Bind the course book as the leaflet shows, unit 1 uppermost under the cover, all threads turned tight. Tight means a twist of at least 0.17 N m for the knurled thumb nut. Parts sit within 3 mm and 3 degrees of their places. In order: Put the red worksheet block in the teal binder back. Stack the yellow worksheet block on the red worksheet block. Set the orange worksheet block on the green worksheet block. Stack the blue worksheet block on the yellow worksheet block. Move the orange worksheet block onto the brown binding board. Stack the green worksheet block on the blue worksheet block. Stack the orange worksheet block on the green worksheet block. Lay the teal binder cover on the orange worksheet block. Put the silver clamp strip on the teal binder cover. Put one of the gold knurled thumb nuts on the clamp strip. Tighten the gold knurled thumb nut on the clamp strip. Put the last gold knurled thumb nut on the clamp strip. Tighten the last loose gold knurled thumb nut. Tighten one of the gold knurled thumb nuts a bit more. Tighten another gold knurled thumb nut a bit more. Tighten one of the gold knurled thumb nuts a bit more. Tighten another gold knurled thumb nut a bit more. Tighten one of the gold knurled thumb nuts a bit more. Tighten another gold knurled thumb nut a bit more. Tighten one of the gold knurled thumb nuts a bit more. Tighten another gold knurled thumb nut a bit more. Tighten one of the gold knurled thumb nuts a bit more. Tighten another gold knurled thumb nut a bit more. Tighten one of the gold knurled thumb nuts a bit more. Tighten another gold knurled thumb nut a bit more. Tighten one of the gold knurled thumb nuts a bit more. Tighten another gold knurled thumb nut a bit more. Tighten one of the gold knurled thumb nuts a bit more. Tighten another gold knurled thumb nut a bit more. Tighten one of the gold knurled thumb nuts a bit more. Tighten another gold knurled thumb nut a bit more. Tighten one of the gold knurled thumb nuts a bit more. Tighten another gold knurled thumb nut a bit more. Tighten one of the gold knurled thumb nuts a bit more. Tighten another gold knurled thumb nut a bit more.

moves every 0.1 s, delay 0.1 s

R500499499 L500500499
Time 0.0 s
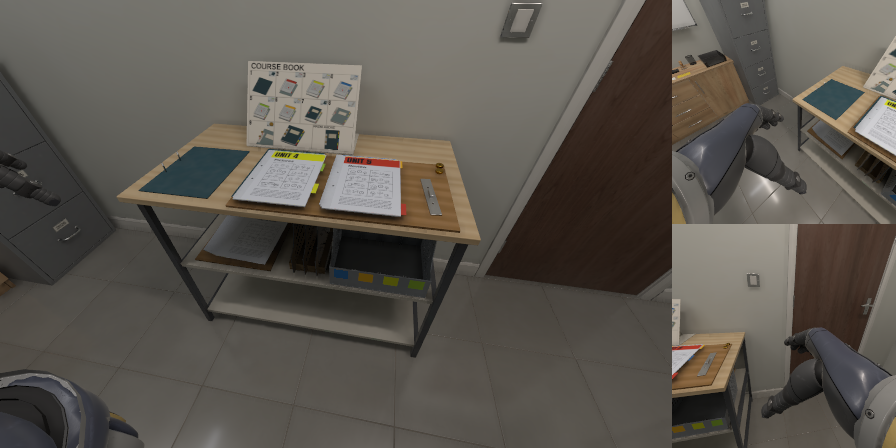C542 R628564311467568566558460571096t515488623i521606624m504606625r487607622l472604602e611611235 L402548323526586545583504444096t515512623i521394624m504394625r487393622l472396602e376564247

R500497499 L500497499
R500492499e500493500 L500492499e500492500
R500485499e499485500 L500484499e500485500
R500478499e500479500 L500478499e500479500
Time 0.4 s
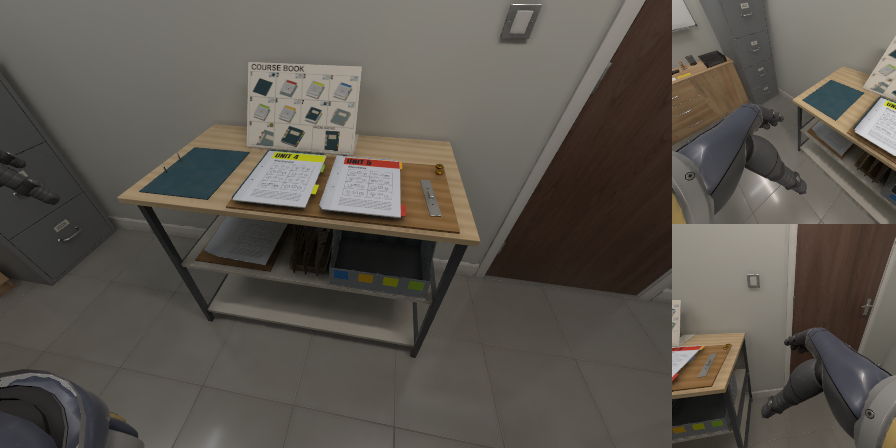C542 R628563311466568566558460571096t515488623i521606624m504606625r487607622l472604602e612612235 L402547323526586545583504444096t515512623i521394624m504394625r487393622l472396602e376565247

R500474499e502476501 L500474499e500475501
R500475499e502476501 L500475499e500476501
R500477499e501478500 L500477499e500478501
R499478499e500479500 L500479499e500480500
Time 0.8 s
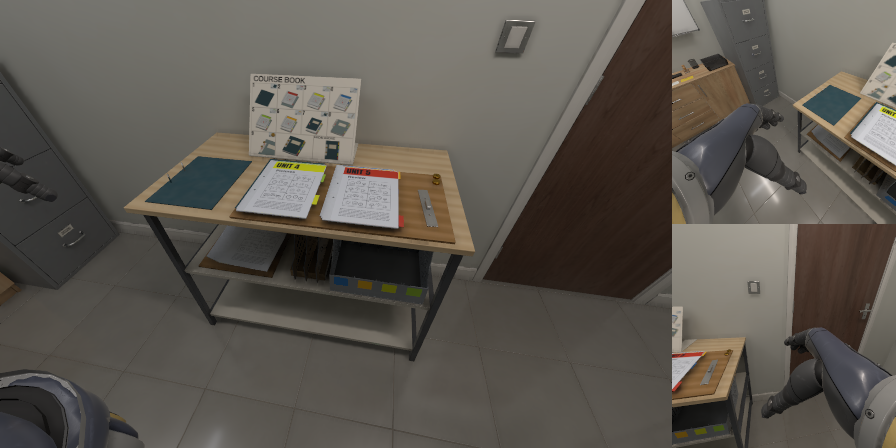C542 R628562311467568565558460571096t515488623i521606624m504606625r487607622l472604602e612611235 L402546323526586545583504444096t515512623i521394624m504394625r487393622l472396602e376564248

R499478499e500479500 L500479498e500479500
R500479499e500480500 L499479498e500480500
R500480499e500481500 L499480499e500481500
R500481499e499481500 L500481499e500481500
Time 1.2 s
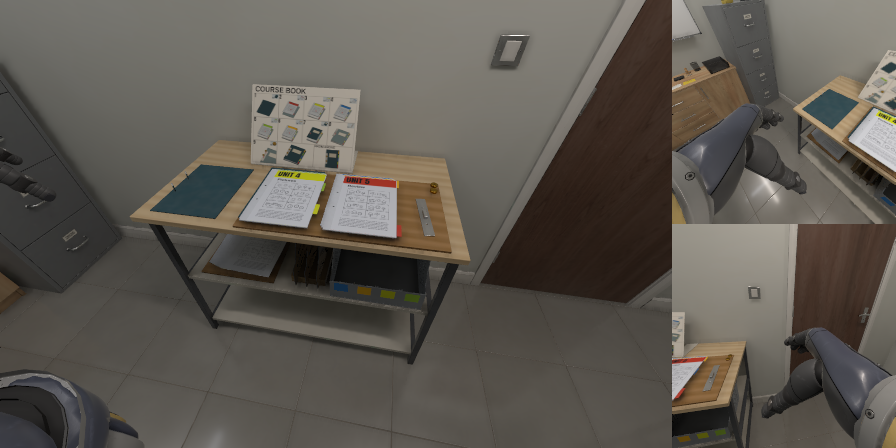C542 R628562311467568565558460571096t515488623i521606624m504606625r487607622l472604602e612611235 L402546323526586545583504444096t515512623i521394624m504394625r487393622l472396602e376563248

R500482499e498482499 L500482499e500482500
R500485498e496485499 L500485499e500485498
R500492498e497492499 L500492499
hold
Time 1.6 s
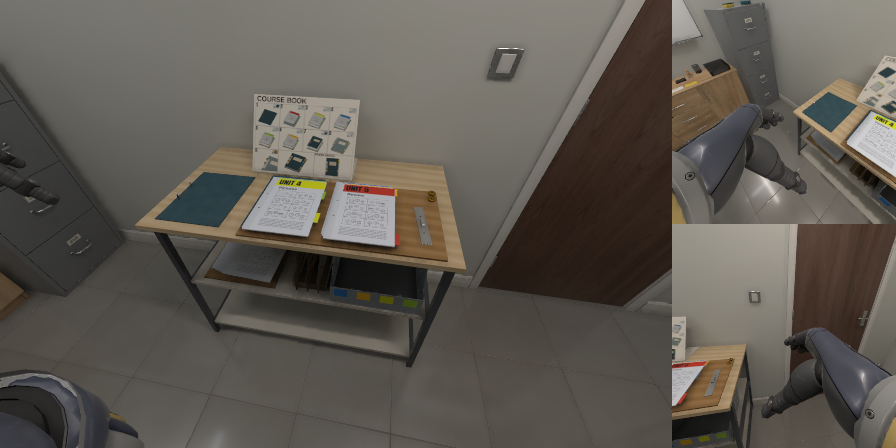C542 R628563311467568566558460571096t515488623i521606624m504606625r487607622l472604602e612612235 L402548323526586545583504444096t515512623i521394624m504394625r487393622l472396602e376564247

hold
hold
hold
hold
B503503500
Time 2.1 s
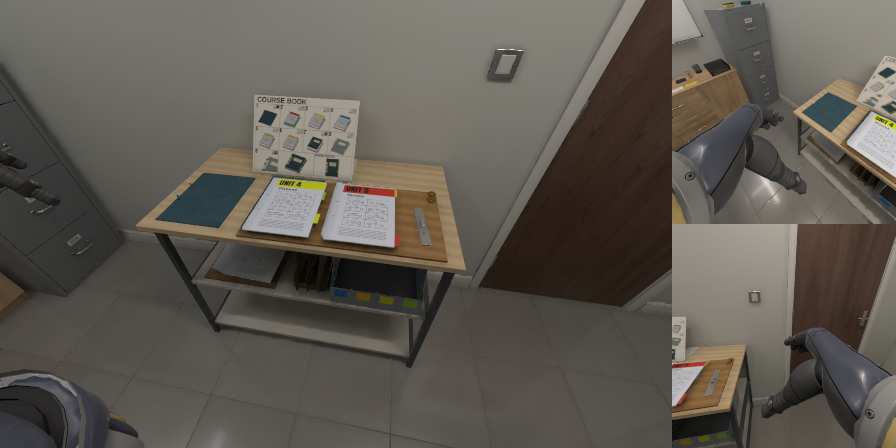C542 R628564311467568566558460571096t515488623i521606624m504606625r487607622l472604602e611611235 L402548323526586545583504444096t515512623i521394624m504394625r487393622l472396602e376564247

B509510500
B518520500
B526529500
B532536500
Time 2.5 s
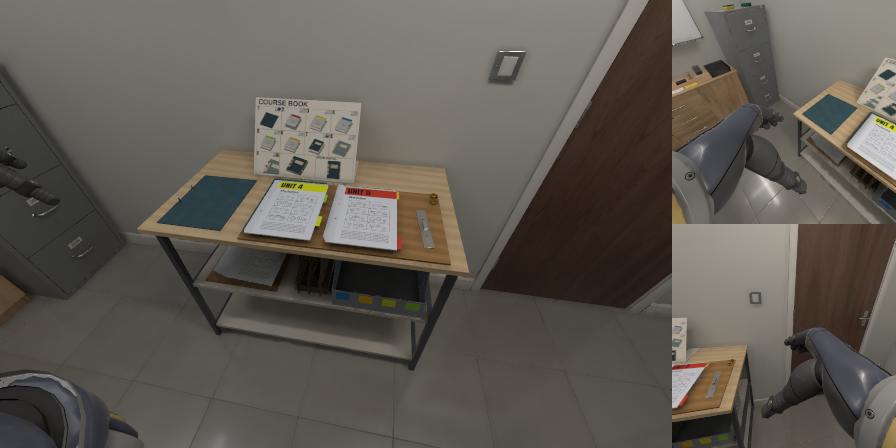C541 R628564311466567566558460571096t515488623i521606624m504606625r487607622l472604602e610611236 L402547323525586545583505444096t515512623i521394624m504394625r487393622l472396602e374564249

B537541500
B541545500
B542547499
B542547499
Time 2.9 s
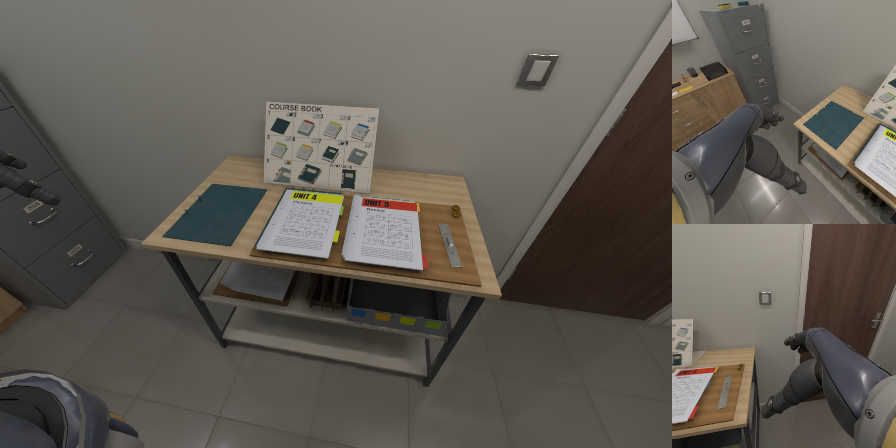C541 R628563311466568566558460571096t515488623i521606624m504606625r487607622l472604602e609611238 L402548323526586545583504444096t515512623i521394624m504394625r487393622l472396602e374564250

R499499499 B540545500
B536541500
B531535500
B525527500
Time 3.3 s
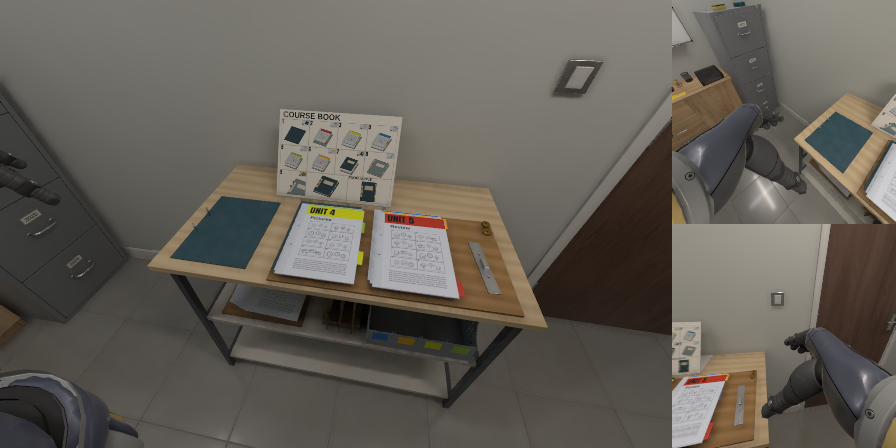C542 R628563311467568565558460571096t515488623i521606624m504606625r487607622l472604602e611611236 L402548323526586544583504444096t515512623i521394624m504394625r487393622l472396602e375564248

B517518500
B508509500
hold
hold
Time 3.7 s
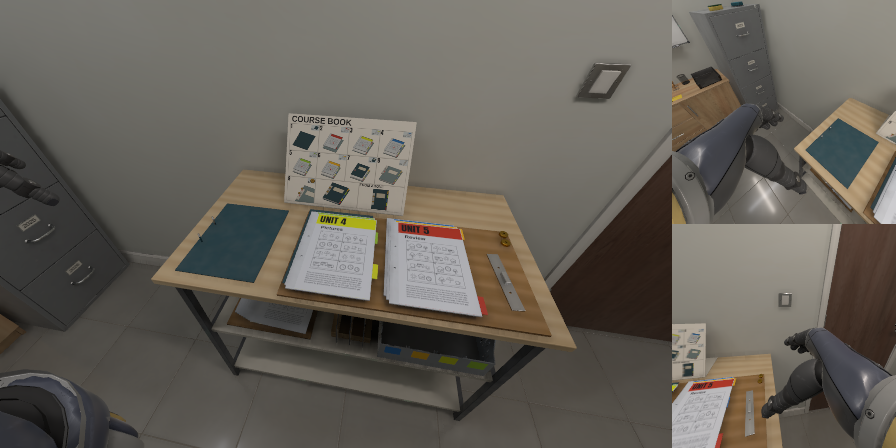C542 R628563310467568565558460571096t515488623i521606624m504606625r487607622l472604602e612611233 L403548323526586544583504444096t515512623i521394624m504394625r487393622l472396602e377563246

hold
hold
hold
hold
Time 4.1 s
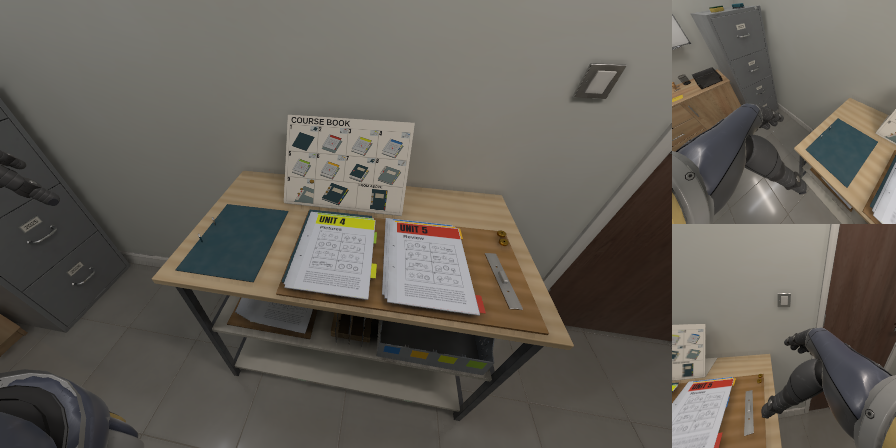C542 R628563311467568566558460571096t515488623i521606624m504606625r487607622l472604602e611611235 L402548323526586545583504444096t515512623i521394624m504394625r487393622l472396602e376564247

hold
hold
hold
hold
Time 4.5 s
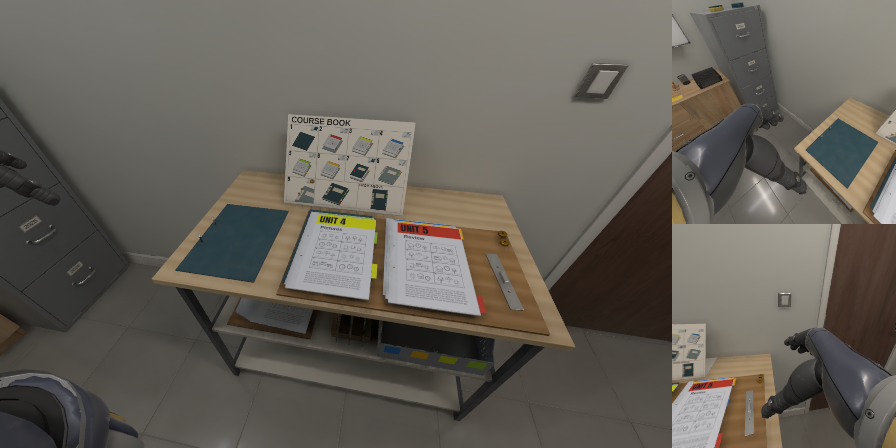C542 R628563311467568566558460571096t515488623i521606624m504606625r487607622l472604602e611611235 L402548323526586545583504444096t515512623i521394624m504394625r487393622l472396602e376564247

R500500501
R500503506
R500508514499501500500
R499514524498503500500e492507515
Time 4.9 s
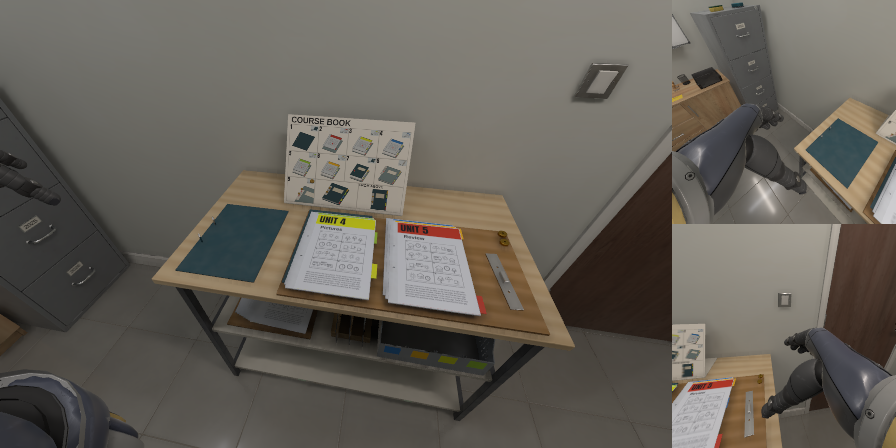C542 R628564313467568565558460571096t515488623i521606624m504606625r487607622l472604602e611612236 L402548323526586545583504444096t515512623i521394624m504394625r487393622l472396602e376564247

R496520534498503499500e488510521
R492527542497503498500e484512522
R487532548496503496500e480513524
R480537551495503494500e476514525
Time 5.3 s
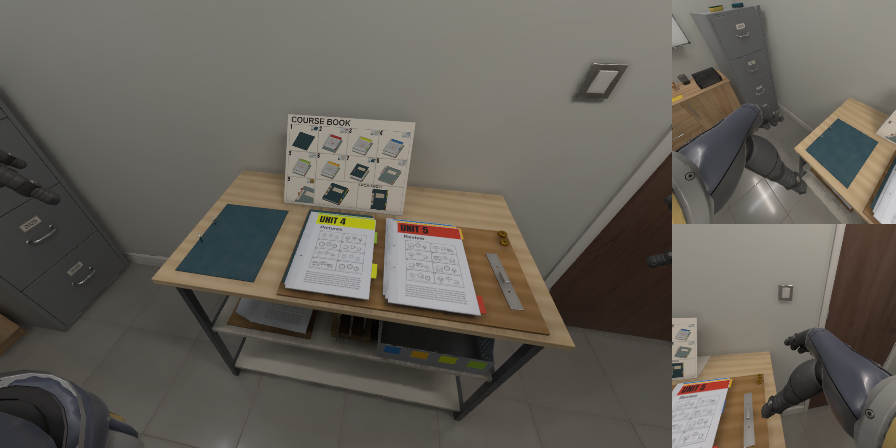C542 R626575329471571564560462570096t515488623i521606624m504606625r487607622l472604602e604617246 L402548323526586545583504444096t515512623i521394624m504394625r487393622l472396602e376564247

R471541552495502491500e472516524
R462542551495501488500e469516521
R454542548495499486500e467515518
R447541543496497484500e466514515
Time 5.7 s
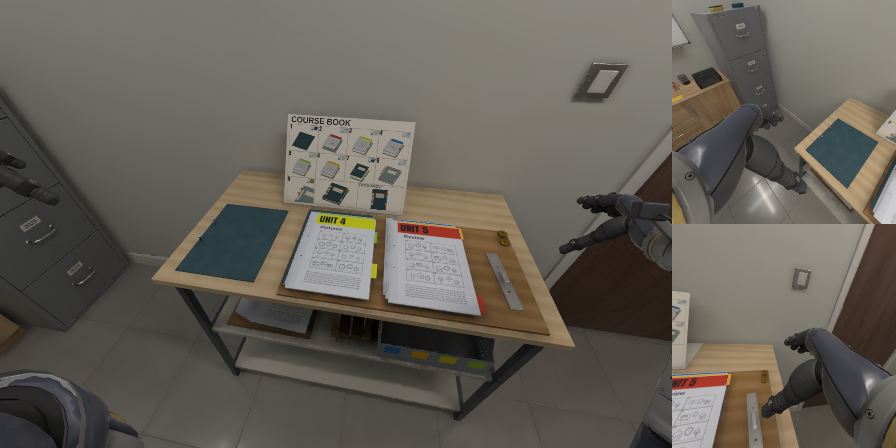C542 R613593352482580558556460573096t515488623i521606624m504606625r487607622l472604602e591623255 L402548323526586545583504444096t515512623i521394624m504394625r487393622l472396602e376564247

R441538537497495482500e466514510
R438533530498493481500e468512506
R439528522500492481500e472510503
R442523515501492483500e476509500
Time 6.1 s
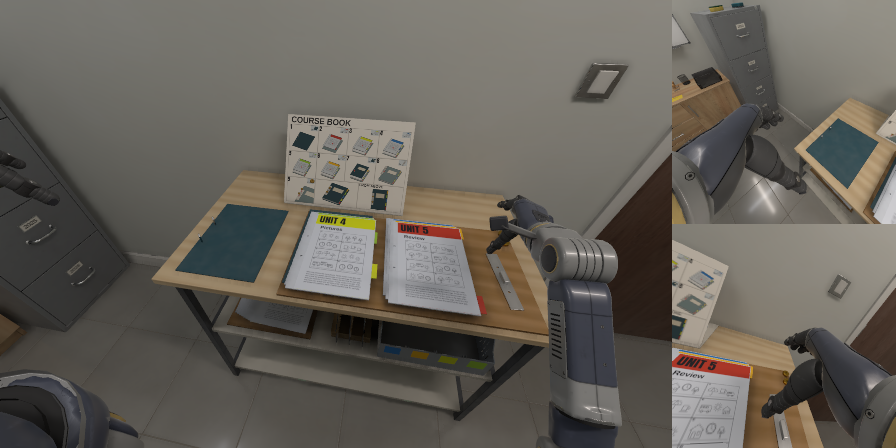C542 R591608366498585553540452578096t515488623i521606624m504606625r487607622l472604602e581627258 L402548323526586545583504444096t515512623i521394624m504394625r487393622l472396602e376564247

R448518509501492485500e480507498
R457513505502492488500e484505498
R469509502502494492500e489504498
R481505501501497495500e494502499
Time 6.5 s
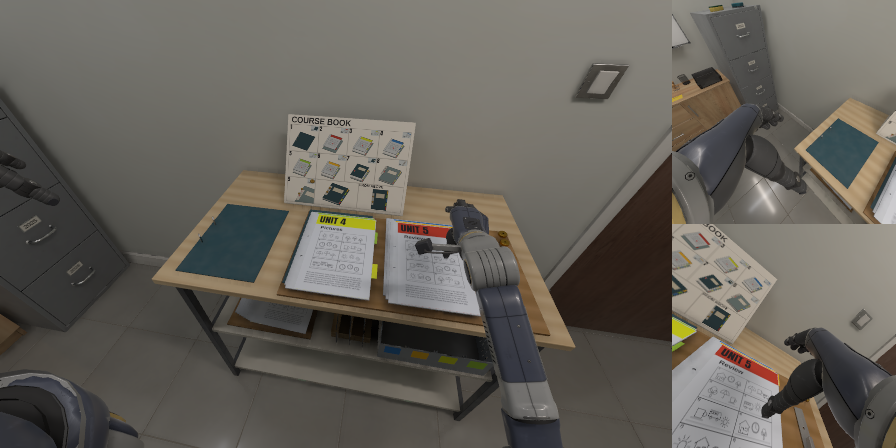C542 R569616372511583555518444581096t515488623i521606624m504606625r487607622l472604602e572631257 L402548323526586545583504444096t515512623i521394624m504394625r487393622l472396602e376564247

R492502500e497500500
hold
hold
R501499498500499500500
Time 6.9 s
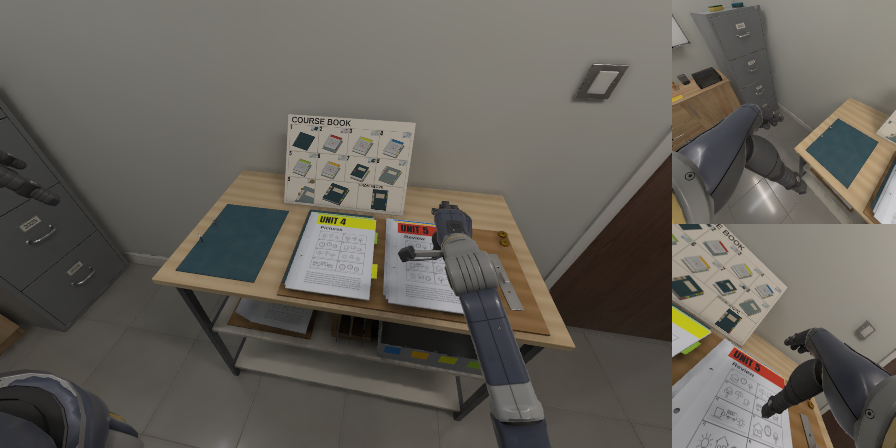C542 R564618372513582556513443581096t515488623i521606624m504606625r487607622l472604602e570631257 L402548323526586545583504444096t515512623i521394624m504394625r487393622l472396602e376564247

hold
R501499499
L502501500499501501500
L504504503498504503500
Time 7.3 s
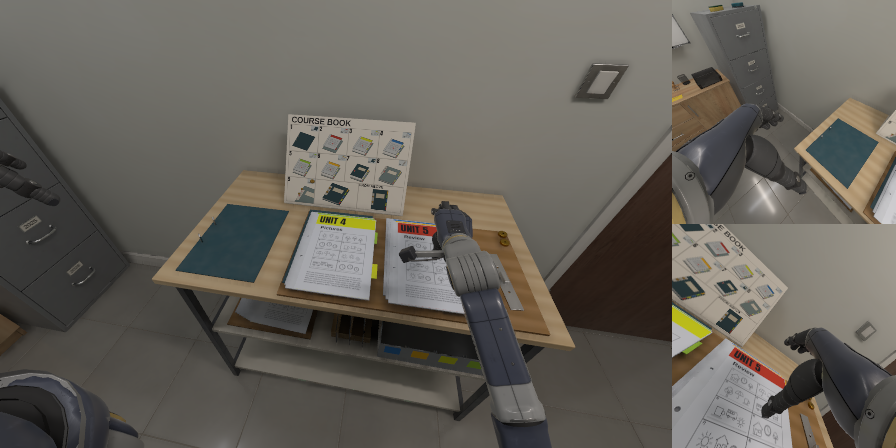C542 R564618372513582556512443581096t515488623i521606624m504606625r487607622l472604602e570631257 L402548323526586545583504444096t515512623i521394624m504394625r487393622l472396602e376564247

L507507507497507505500
L510511511495510507500e500504517
L514515514494514510500e501506523
L518518516493517512500e501508524
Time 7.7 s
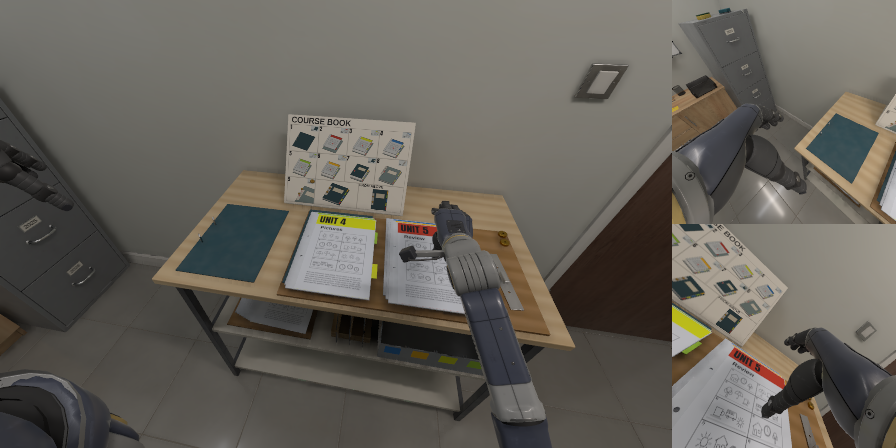C542 R564617372513582556512443581096t515488623i521606624m504606625r487607622l472604602e570631257 L405551326524590538576507436096t515512623i521394624m504394625r487393622l472396602e376564251

L521521518492520514500e503505526
L525525519491524517500e505508531
L530528520490527519500e507510536
L534530521490530521500e510508538
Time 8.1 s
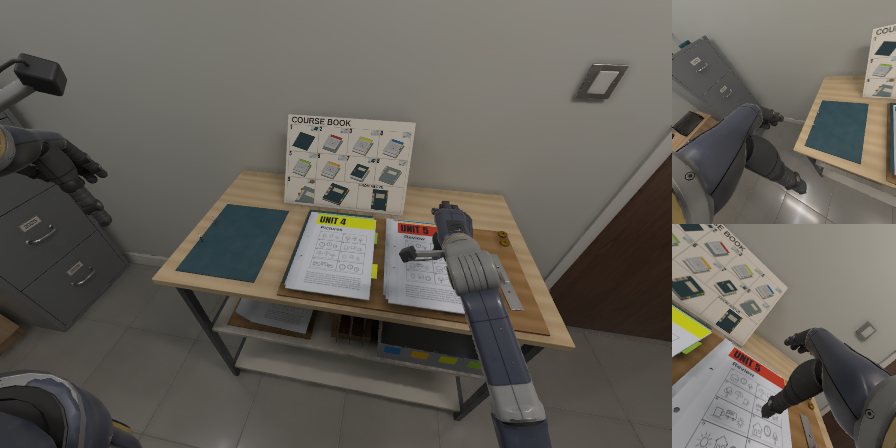C542 R564618372513582556512443581096t515488623i521606624m504606625r487607622l472604602e570631257 L415563335510598518546511412096t515512623i521394624m504394625r487393622l472396602e378569267

L538531520490533523500e513509540
L542532518491536525500e516512541
L546534515491539527500e520510541
L550535512492542528500e524511541
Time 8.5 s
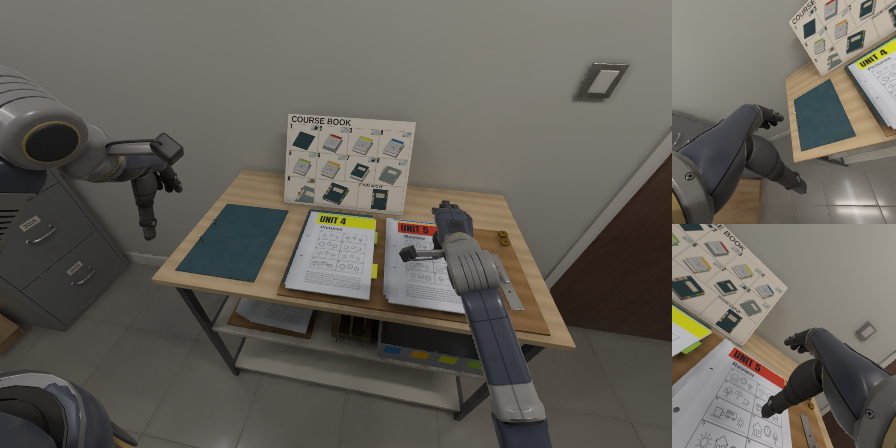C542 R564617372513582556512443581096t515488623i521606624m504606625r487607622l472604602e570631257 L428575342483598506500506400096t515512623i521394624m504394625r487393622l472396602e383572280

L553534509493544528500e529512541
L556533506494546529500e530513539
L558532502496547530500e535512537
L559531497498548530500e538513534
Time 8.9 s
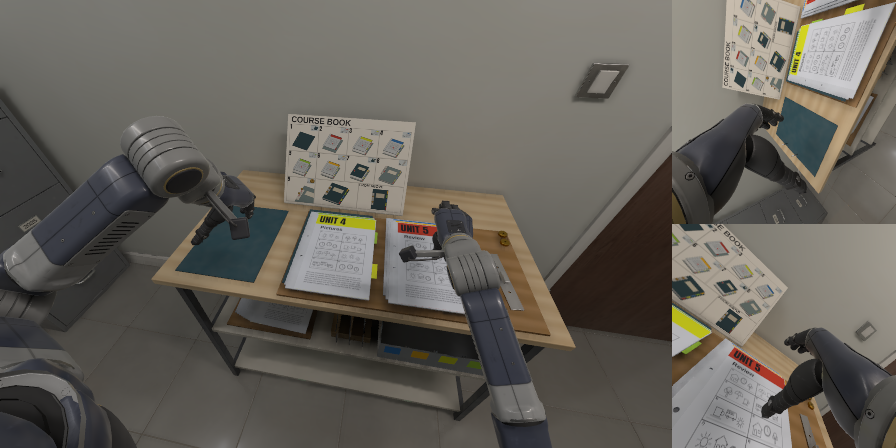C542 R564617372513582556512443581096t515488623i521606624m504606625r487607622l472604602e570631257 L449590348449584518441481422096t515512623i521394624m504394625r487393622l472396602e395576297

L560530492499549530500e539512530
L560528487500549529500e540513526
L560526483502549528500e542513522
L558525478503548527500e541511519
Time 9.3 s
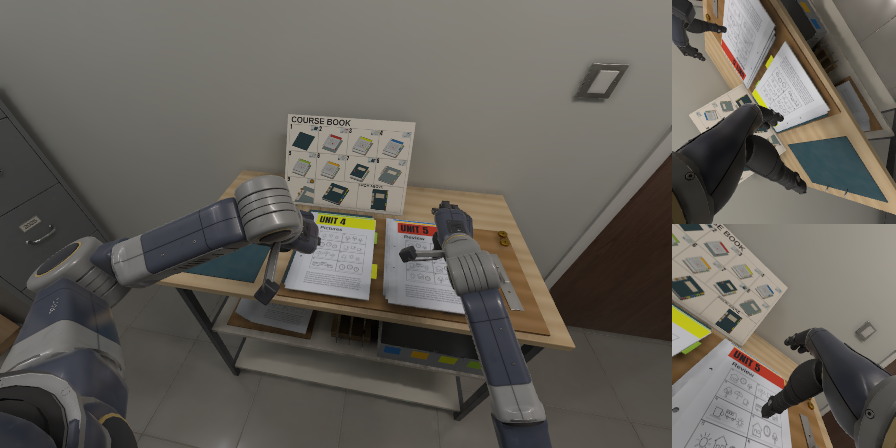C542 R563618372513582556512443581096t515488623i521606624m504606625r487607622l472604602e570631257 L479604346446555564421441484096t515512623i521394624m504394625r487393622l472396602e417583313

L556523474504547526500e541511515
L552521470505545524500e539510511
L548520467506542522500e537509508
L543518466506539519500e534508505
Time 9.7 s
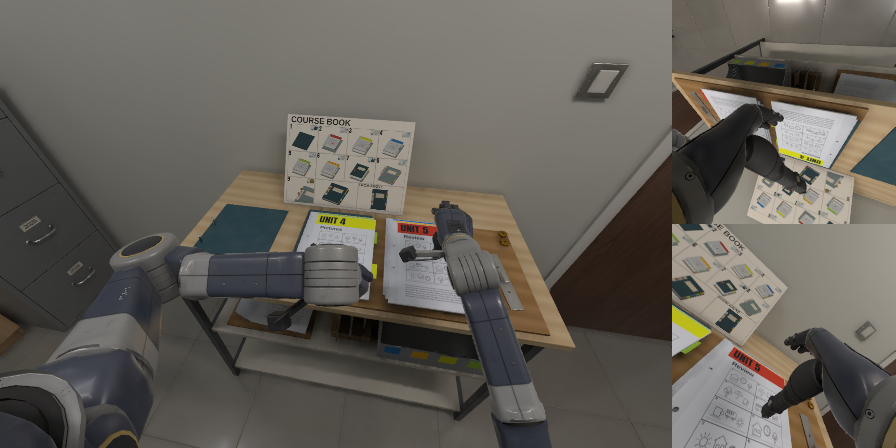C542 R563617372513582556512443581096t515488623i521606624m504606625r487607622l472604602e570631257 L501613337479537591449417522096t515512623i521394624m504394625r487393622l472396602e430586318

L537517466506536517500e530508502
L532515467506532515500e527507501
L527513469506528513500e524506500
L521510472505524511500e520504499
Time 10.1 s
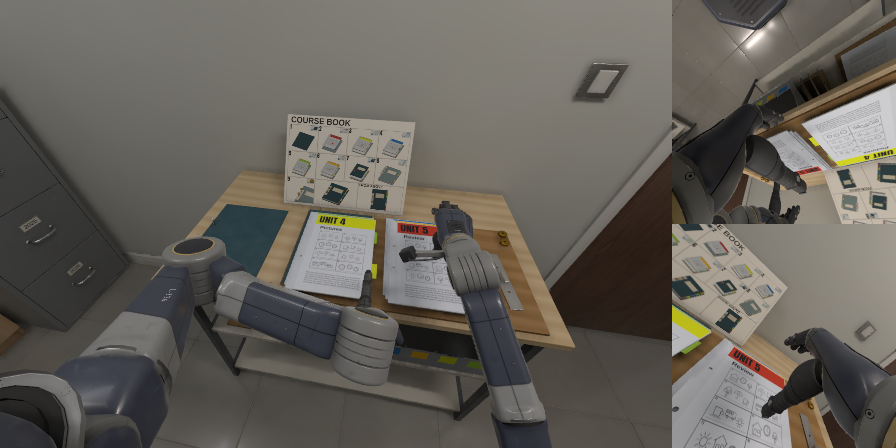C542 R563618372513582556512443581096t515488623i521606624m504606625r487607622l472604602e570631257 L520620323522528593489405531096t515512623i521394624m504394625r487393622l472396602e445589320

L515508476504519509500e516503499
L511506482504514506500e511503499
L507504488502509503500e506502499
L503502494501505502500e502501500
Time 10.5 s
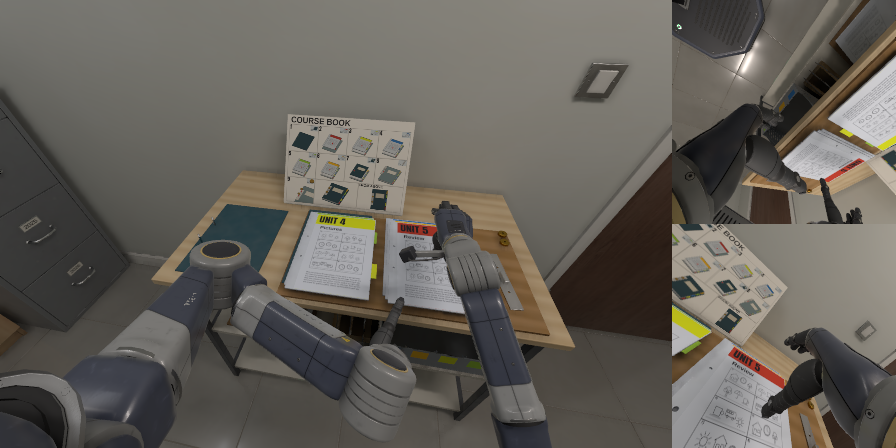C542 R563618372513582556512443581096t515488623i521606624m504606625r487607622l472604602e570631257 L528624312545526585511403523096t515512623i521394624m504394625r487393622l472396602e453591319

L500500498
hold
hold
hold
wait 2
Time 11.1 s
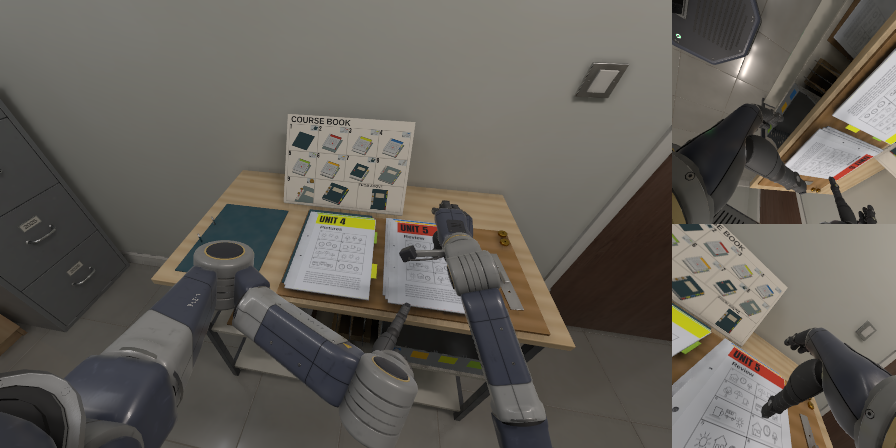C542 R563617372513582556512443581096t515488623i521606624m504606625r487607622l472604602e570631257 L529624311549526583513403522096t515512623i521394624m504394625r487393622l472396602e454591319

L499499498
hold
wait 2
Rt518509501i500498501m500489501r500493501l500491505
Rt519515502r499484503l498489506
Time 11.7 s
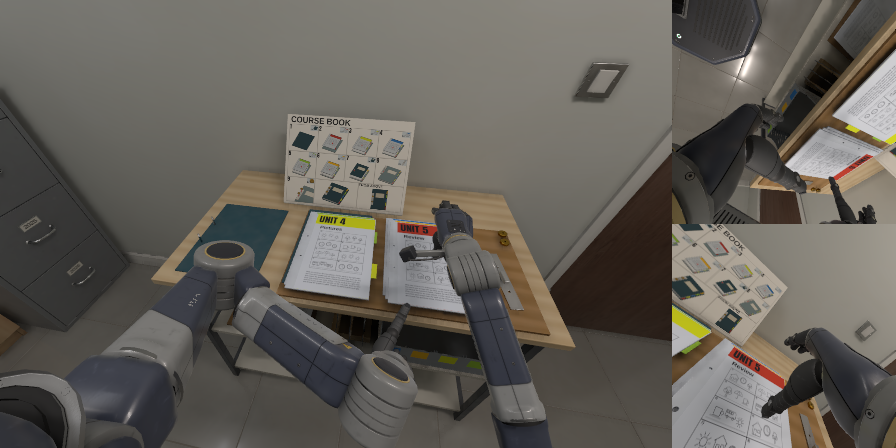C542 R563617372513582556512443581096t516488623i521606624m504606625r487607622l472604602e570631257 L529624311549526583513403522096t515512623i521394624m504394625r487393622l472396602e454591319

Rt516530503m500490500r500484503
Rt509535500r500488501
Rt506538495m500498499r500493499
Rt505537490r500495499l500501499
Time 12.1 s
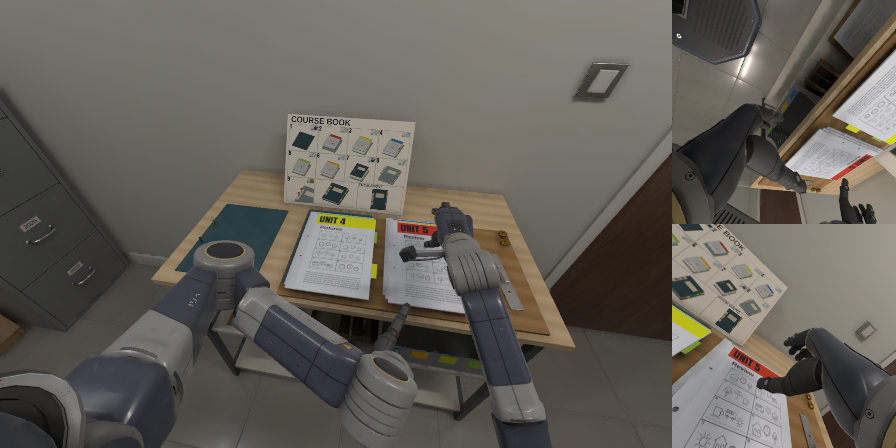C542 R563617372513582556512443581061t537523626i521604625m504594626r487588624l470592608e570631257 L529624311549526583513403522096t515512623i521394624m504394625r487393622l472396602e454591319

Rt503534486r500496499
Rt502527485r500496498l499502499
Rt501518487r500496498l499504498
hold
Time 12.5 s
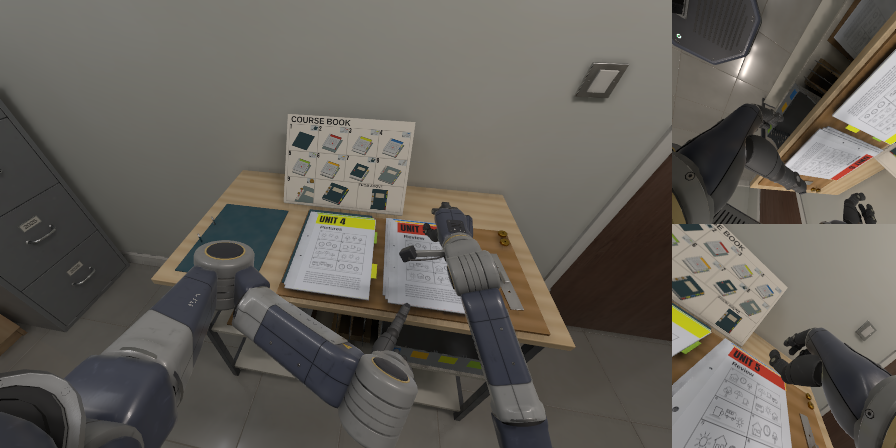C542 R563617372513582556512443581021t541563610i521604625m504594625r487582622l471590609e570631257 L529624311549526583513403522096t515512623i521394624m504394625r487393622l472396602e454591319

hold
Rt505501497
Rt513501494
R499499498t509501496
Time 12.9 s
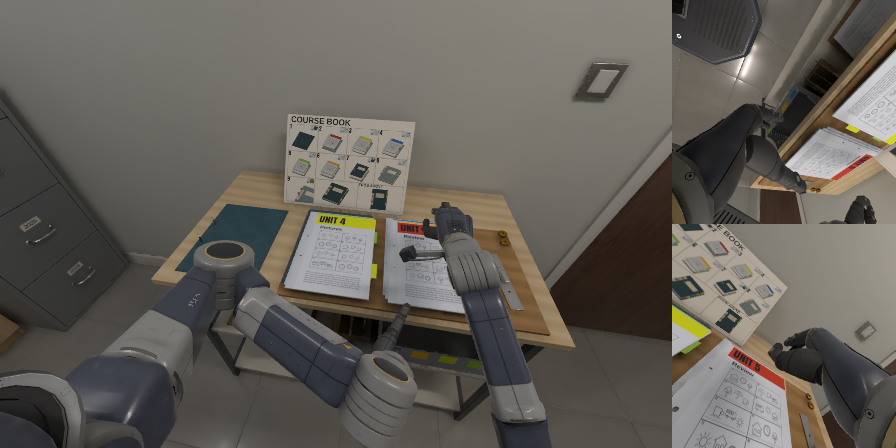C542 R563617372513582556512443581014t547569602i521604625m504594625r487581621l471592608e570631257 L529624311549526583513403522096t515512623i521394624m504394625r487393622l472396602e454591319

hold
Rt503500499
hold
Rt504498500
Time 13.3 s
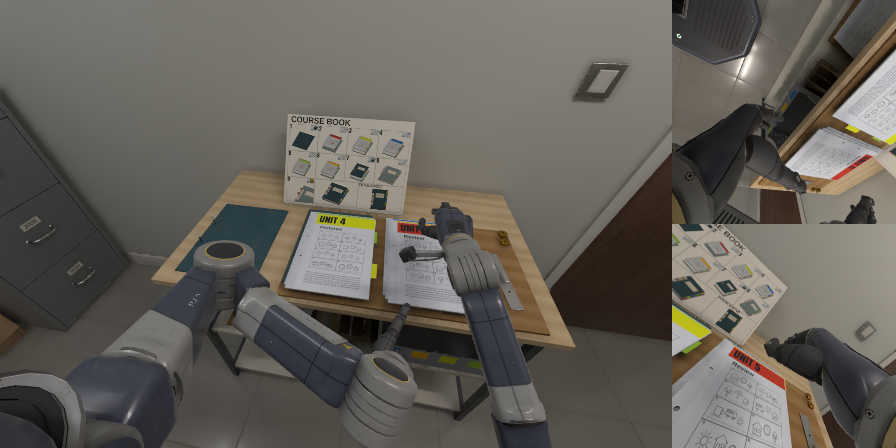C542 R563617372513582556512443581014t554570599i521604625m504594625r487581621l471592608e570631257 L529624311549526583513403522096t515512623i521394624m504394625r487393622l472396602e454591319

Rt504503497i500501499m500493500r500492500l500501500
Rt505497500i501495501m500488500r500490501l497496502
Rt504498500i501484503m499489501r500490501l498491503
Rt502500498m500490501r500491500l500491503
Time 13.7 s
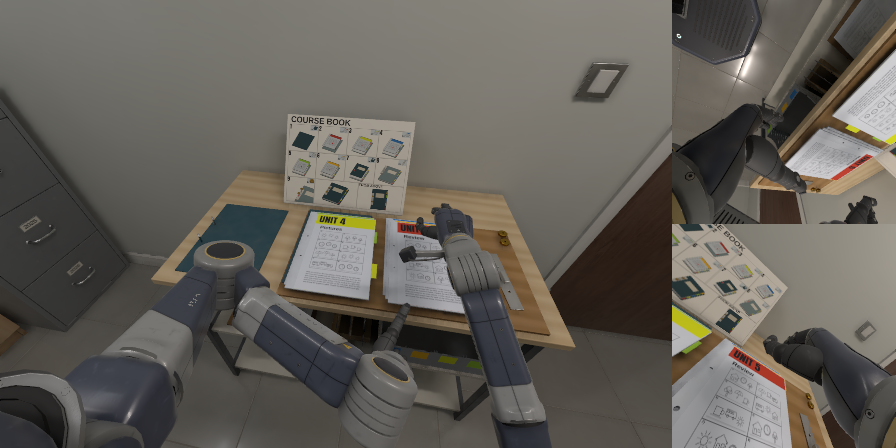C542 R563617372513582556512443581007t559568599i522597626m504583625r487572622l469588609e570631257 L529624311549526583513403522096t515512623i521394624m504394625r487393622l472396602e454591319

Rt500503498i500484502m500490501l499496501
Rt500503497i499484500m500489499
Rt501502498i499487500m500490499l498501500
Rt501501498i500490499l498504499
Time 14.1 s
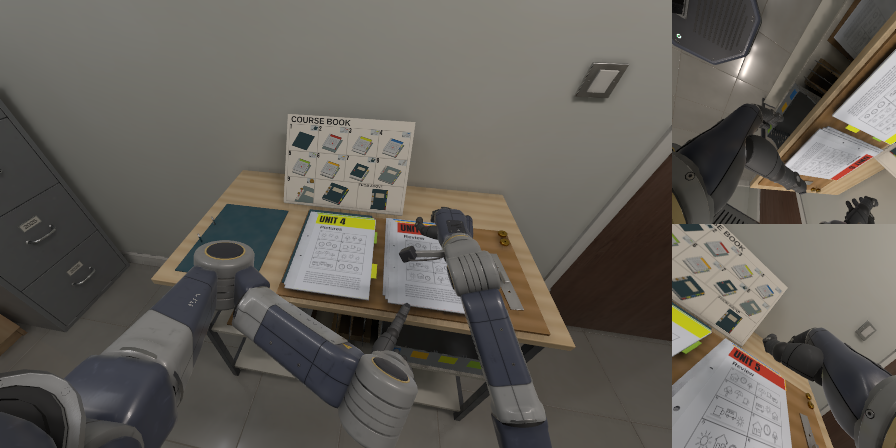C542 R563617372513582556512443581000t560571596i521578628m504572626r487566622l468581611e570631257 L529624311549526583513403522096t515512623i521394624m504394625r487393622l472396602e454591319

Rt501501498i500493499
Rt502500498l499501500
Rt503500499i500496499
Rt504499499i500497499l501498501
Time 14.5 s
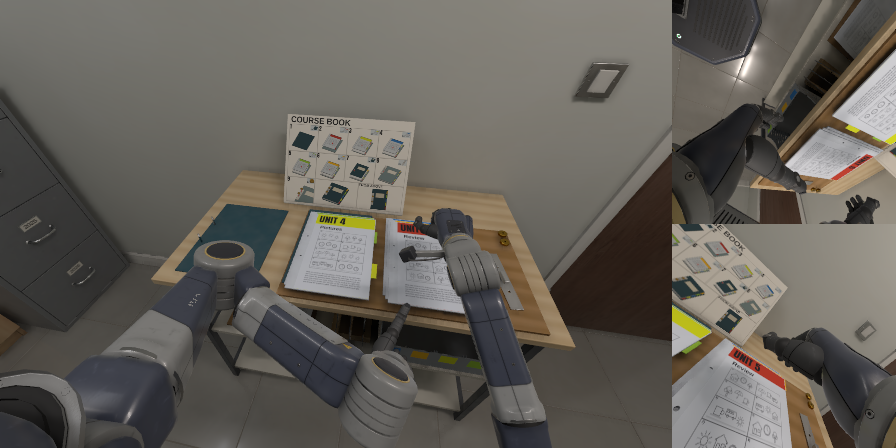C542 R563617372513582556512443581000t563572593i521569627m504567625r487566622l467584611e570631257 L529624311549526583513403522096t515512623i521394624m504394625r487393622l472396602e454591319

Rt505499499i500498499l501498501
R500500501t505498499l500499500 L500500499t500496501i500504501m500504500r500504500l500503502
R502504509t505498499l500501500 L500502500t500489501i500512501m500512500r500512500l500509505
R503509519t505498499l501499500 L500506500t500489501i500513501m500512500r500512500
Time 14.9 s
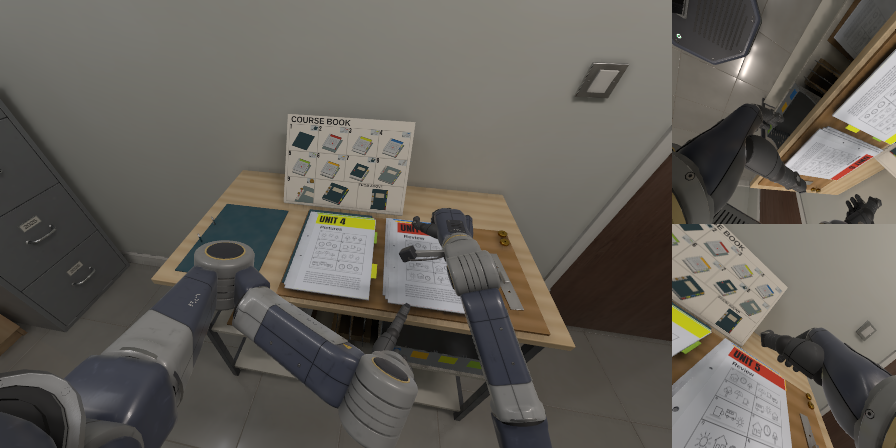C542 R563618373513582556512443581000t568570592i521567626m504567625r487566622l468582611e570631257 L529624311549526583513403522096t515510624i521397625m504396625r487396622l472397603e454591319

R505517532t504499499 L500512501t500487500i500511500m500512500r500512500l501509504
R507522542t504500499l500498500 L501516502t500488500i500511500m500512500r500512500l501510503
R508525544t503500499l501498500 L501520502t500488500i500511500m500512500r500512500l501510502
R508524540t503500499l501497500 L501523502t500487500i500511500m500512500r500512500l500512501
